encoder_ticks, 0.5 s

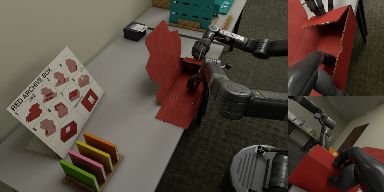R joints 59 29 -26 63 122 -83 -77, 581 -137 864, 3 74 -68, 2 68 74, 29, tips 15 26 124, 21 69 125, 4 71 126, -13 69 122, -28 71 109. L joints 113 30 -112 101 87 -51 27, 509 60 810, -14 16 -98, -68 70 21, 96, tips 16 7 124, 21 -106 124, 4 -107 125, -12 -107 122, -28 -105 102. Torso joints 176. Base. Camera 327 964 1647, 35 -63 -69, -89 -46 -3
2720,2379,1750,2760,3435,1107,1171,29,15,26,124,21,69,125,4,71,126,-13,69,122,-28,71,109,3336,2395,775,3198,3036,1470,2356,96,16,7,124,21,-106,124,4,-107,125,-12,-107,122,-28,-105,102,176,0,0,2048

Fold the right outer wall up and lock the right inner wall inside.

2718,2377,1747,2759,3428,1111,1170,14,15,25,124,21,67,125,4,63,124,-13,69,122,-27,71,109,3357,2391,789,3192,3085,1428,2335,96,15,14,122,21,-105,124,6,-103,127,-12,-107,122,-28,-104,102,175,0,0,2048
